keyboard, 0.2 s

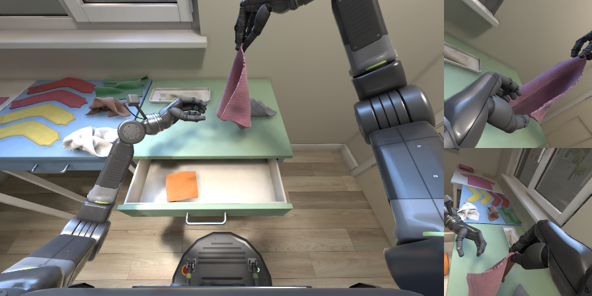R 51 187 472, -36 93 -8, -79 -26 56, 0, tips 13 38 126, 24 48 125, 3 50 127, -12 47 122, -28 49 109. L -67 360 403, 99 16 0, 0 0 -100, 41, tips 15 -19 125, 21 -75 126, 4 -75 125, -13 -75 122, -28 -78 110. Base. Head 0 48. Camera 1290, 0 82 58, 100 0 0

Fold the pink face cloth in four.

L> d15 f1 s10 q4 x1 index 0 1 0 little 0 1 0
